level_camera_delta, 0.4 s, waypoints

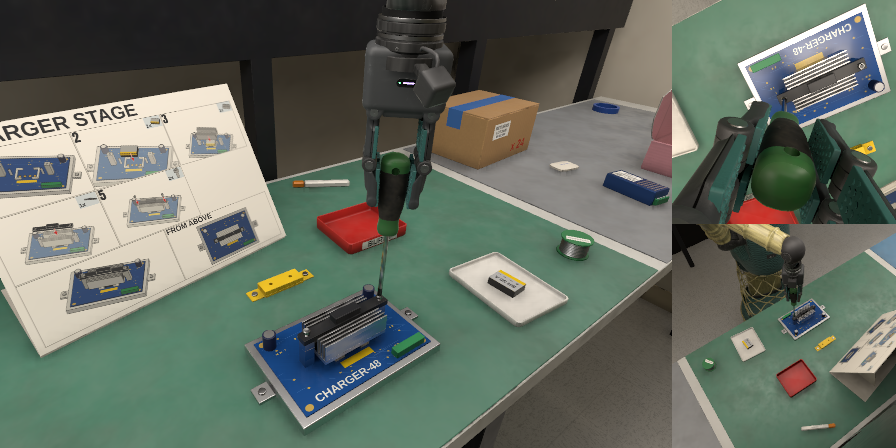R 70 202 436, -1 100 1, -100 -1 8, 31. Base. Camera 440, 1 51 86, 100 -3 0

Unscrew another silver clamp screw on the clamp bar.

R502502504500392499469 B500500500
